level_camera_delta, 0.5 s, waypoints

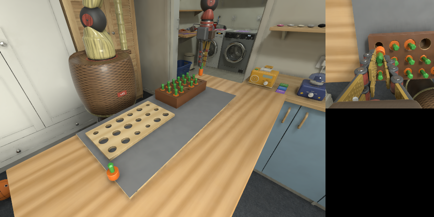R 215 242 830, -1 100 -1, -68 -1 -73, 13. Camera 419, -1 55 83, 100 2 0

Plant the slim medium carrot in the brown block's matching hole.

R503525502501500499487
